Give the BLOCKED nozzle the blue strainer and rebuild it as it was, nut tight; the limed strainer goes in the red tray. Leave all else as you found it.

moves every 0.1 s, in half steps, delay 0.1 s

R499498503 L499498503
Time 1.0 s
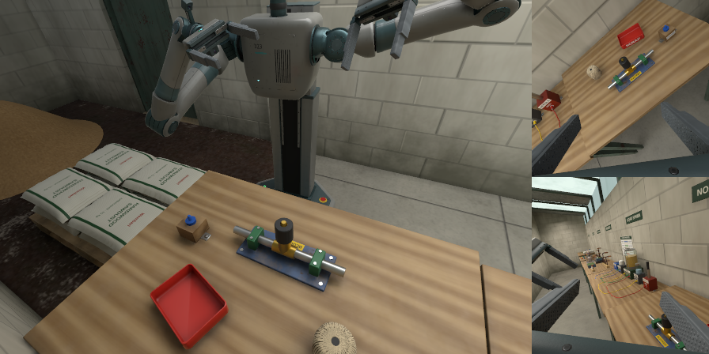C539 R479540433567507426428531438128e391608481 L558550415469574440443537574128e657530468

R499502503 L499502503
R499514503e501518502 L499514503e499516498
R500532504e501536502 L499532503e499532498
R498552505e501556506 L499550503e499550498
R499560503e501564506 L499558503e501558497
R499560503e501564506 L500558504e501560497
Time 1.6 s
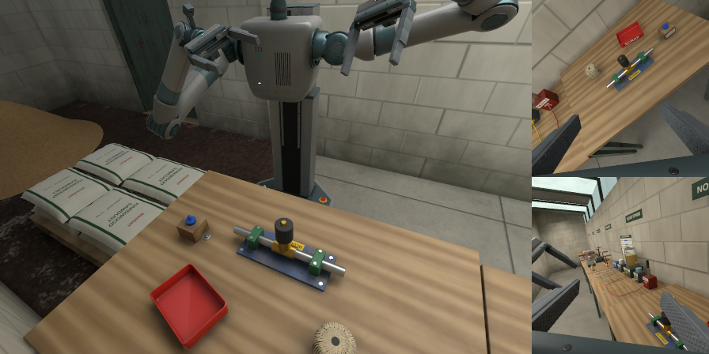C539 R479545433567507426428531438128e392613482 L558555415469574440443536574128e657534468

R499554503e501558502 L498554505e499556498
R498552505e500556500 L498552505e499554498
R498552505e500558500 L499554503e499554498
R499552503e501556502 L499554503e500554500
R499550503e500554500 L499550503e500550500
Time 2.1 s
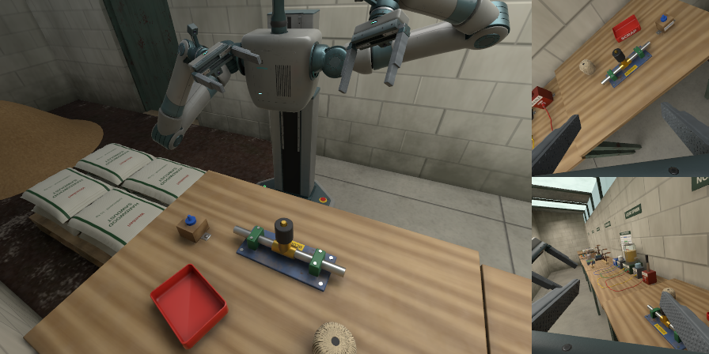C539 R479557433567507426428531438128e392625482 L558567415469574440443536574128e657546467

R499542503e500544496 L499542503e499544503
R499528503e499530492 L499526503e497530503
hold
hold
hold
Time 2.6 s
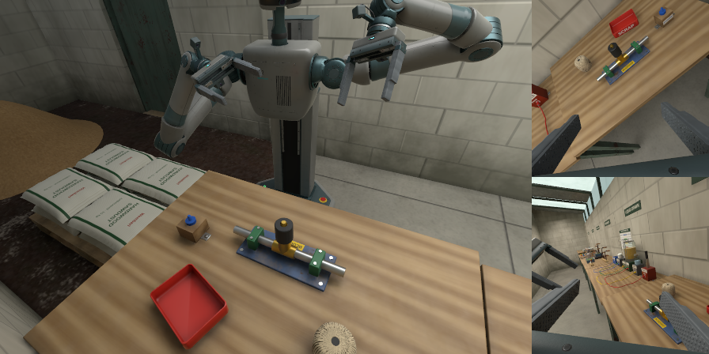C539 R479565433567507426428531438128e391633481 L558575415469574440443536574128e657554468

hold
B501500500
B509499500
B524498500
B538497500
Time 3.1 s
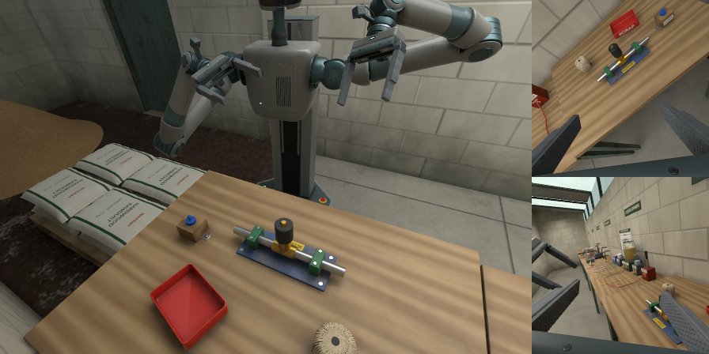C539 R478565432567507426428531438128e391633480 L557574414469573440443537574128e656554467

R492504493 L492504493 B547496500
B550496500
B546496500
B536497500
B521498500
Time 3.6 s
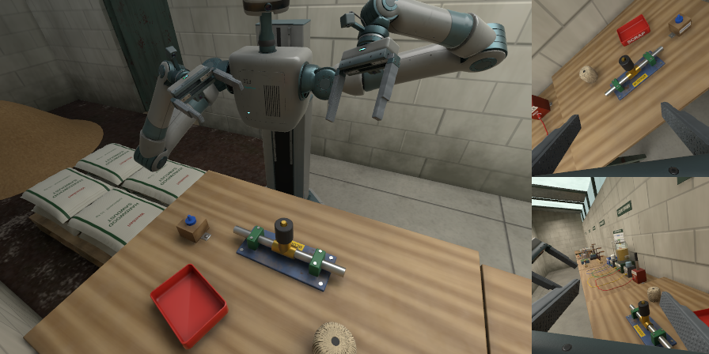C539 R466566409567508426428532438128e380633460 L545575390469574440443536574128e645554446

hold
hold
hold
hold
hold
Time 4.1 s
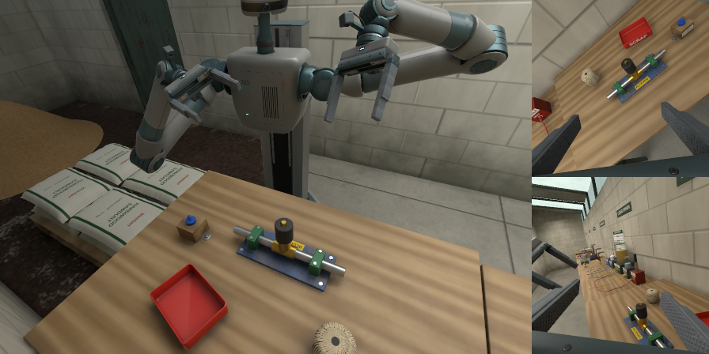C539 R465565408567507426428531438128e377633455 L544574390469573440443537574128e643555442

hold
hold
hold
hold
hold
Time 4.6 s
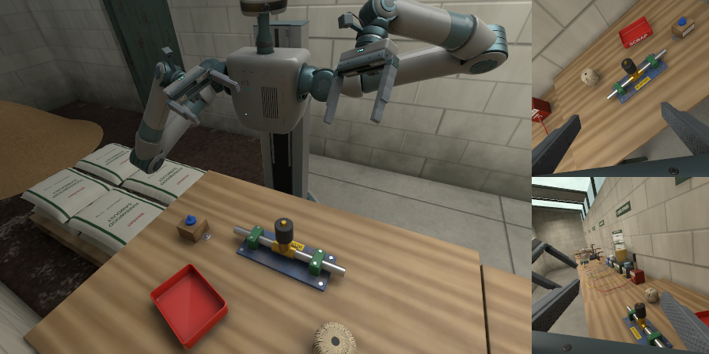C539 R465565407567507426428531438128e377633455 L544575389469574440443536574128e643555442

hold
L489504494503502497500
L477512484508506494500
L458524466516510486500
L444534453523514483500
L430544442528516479500
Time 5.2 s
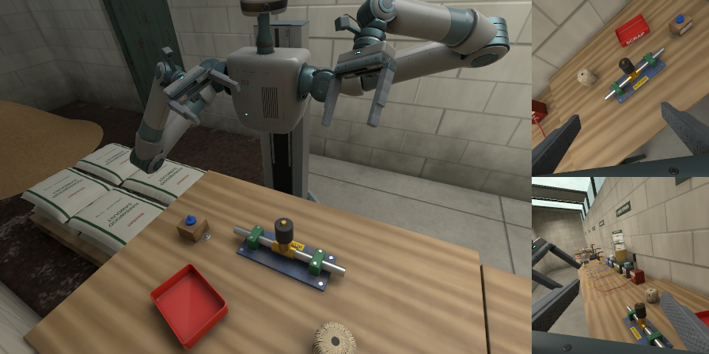C539 R465565407567507426428531438128e377633455 L541577386470577444446535577128e640548442

L422548435529518478500
L418550432529520476500
L419550429529520476500
L420548431531520477500e361438397
L420548431531520477500
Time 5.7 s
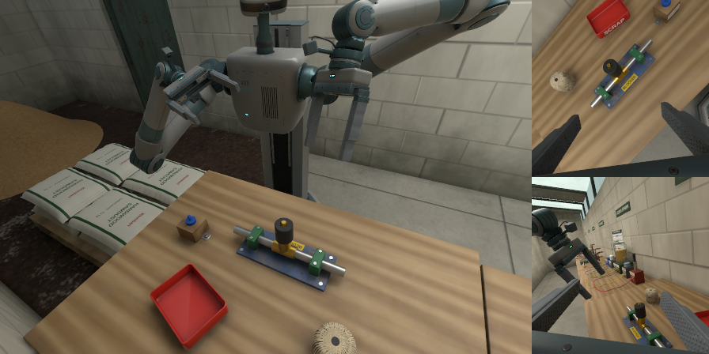C539 R465565407567507426428531438128e377633455 L526587372479591465462526589128e618522430

L418548432531520477500
L420548431529520478500e350502388
L424544434528520479500e362534385
L431540439526518479500e375556390
L444532453521514484500e397552413
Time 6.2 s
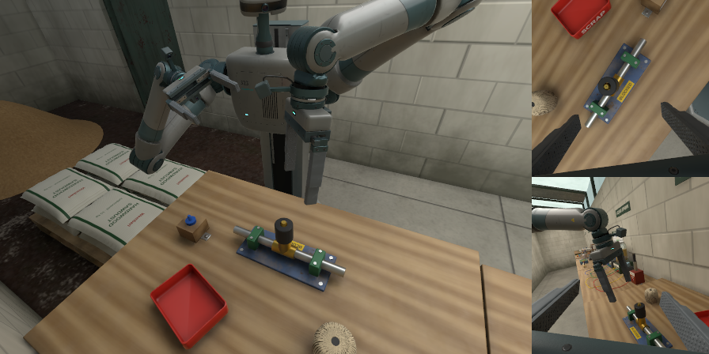C539 R464565407566507426428531438128e377633455 L510597357492599489478509597128e589518408

L459524468515510489500e418536441
L477512484508506494500e450520468
hold
hold
hold
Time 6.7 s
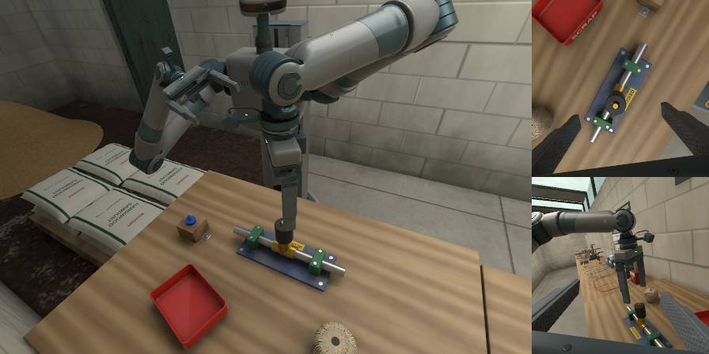C539 R464565407567507426428531438128e377633455 L502602350500600501486499599128e574525396

hold
L499498503
hold
L500496504
L500494504
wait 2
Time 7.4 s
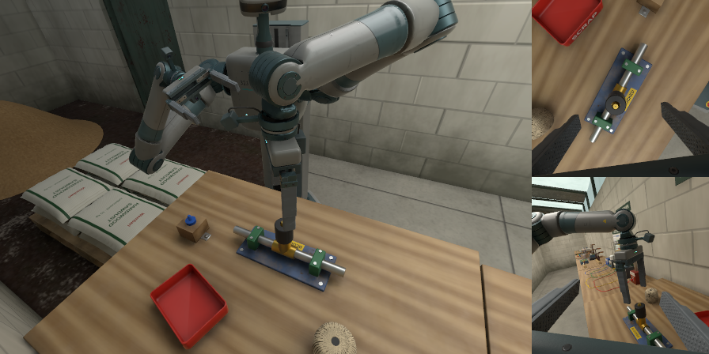C539 R465565407567507426428531438128e377633455 L502601350500600500486500599128e574525396

hold
L499512498499500498473
L500530496499500498460
L500550491499500498460
L501560488500500500476
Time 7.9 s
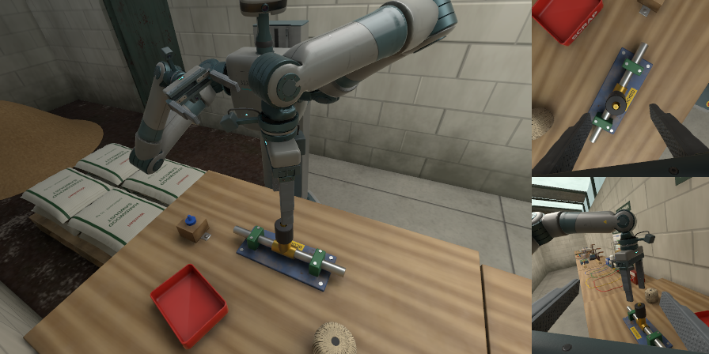C539 R465565407567507426428531438128e377633455 L502603350500600500486500599088e573525395

L501564493
L503564497498500501497
L500562500e500532480
L499560503
L499554503
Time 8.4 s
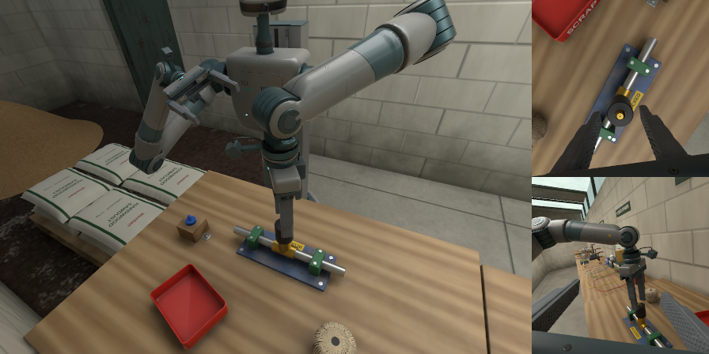C539 R465565407567507426428531438128e377633455 L502616348500600500486500599061e573530392

L499544503
L501528502
hold
hold
hold
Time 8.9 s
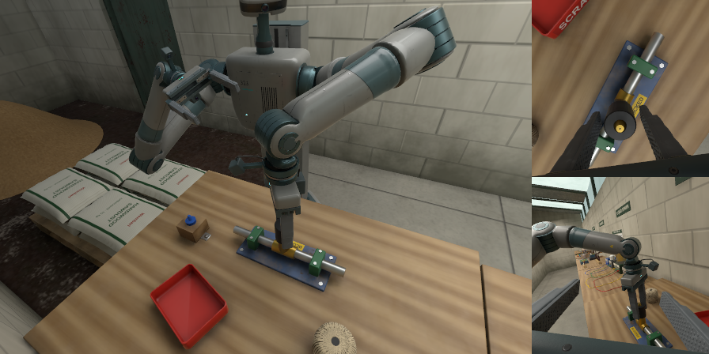C539 R465565407567507426428531438128e377633455 L502625348500600499486501599061e573534390

L499498503500500500460
L499498503500500500460
L499498503500500500460
L499498503500500500490
L499498503500500500490
L499498503500500500490
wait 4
L499498503500486500500
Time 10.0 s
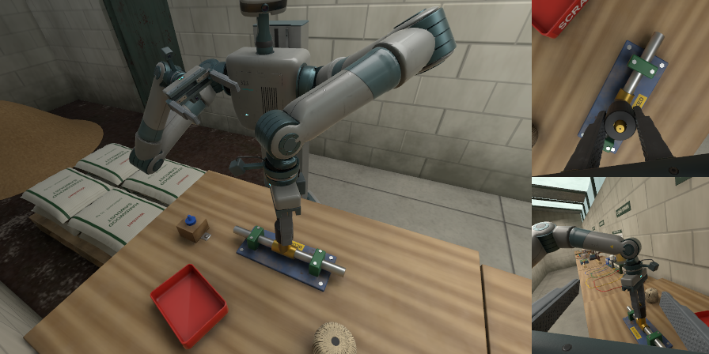C539 R465565407567507426428531438128e377633455 L502625348500600500486501599042e573534390

L499498503500470500500
L499498503500446500500
L499498503500424500500
L499498503500402500500e481480506
L499498503500384500500e486488504
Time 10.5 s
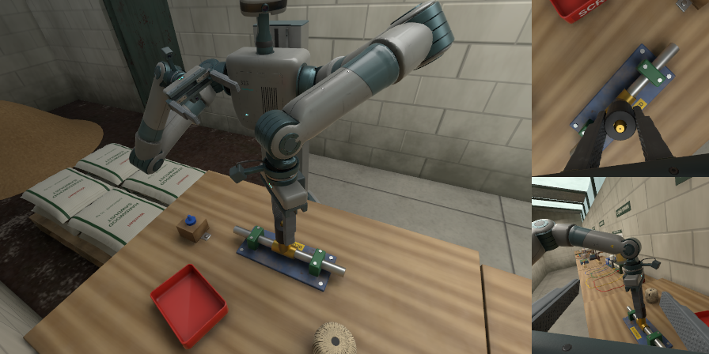C539 R465565407567507426428531438128e377633455 L502625348500600500456500590042e571532391

L499498503498374501500e489494501
L499498503498370501500e495500498
L499498503498370501500e495500498
L499498503498368501500e497504497
L501498502498368501500e495502498
